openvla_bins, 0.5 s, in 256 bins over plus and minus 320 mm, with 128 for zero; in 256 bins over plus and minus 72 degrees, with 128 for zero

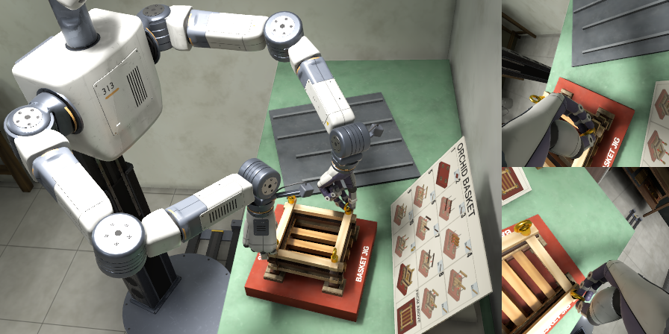R 44 182 1268, 7 30 95, -2 96 -30, 4, tips 16 36 124, 23 55 125, 6 55 124, -10 42 57, -21 41 52. L 248 93 1324, 36 87 32, 53 9 -84, 5, tips 16 -36 124, 23 -55 124, 6 -57 124, -10 -42 56, -22 -42 51. Base. Camera 1198, -12 -70 -70

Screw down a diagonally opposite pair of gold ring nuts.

128 128 128 128 128 128 40 128 124 128 128 131 128 128 131 128 128 128 128 128 128 128 128 128 128 128 128 128 43 127 136 130 128 124 129 128 123 129 128 128 128 128 128 128 128 128 128
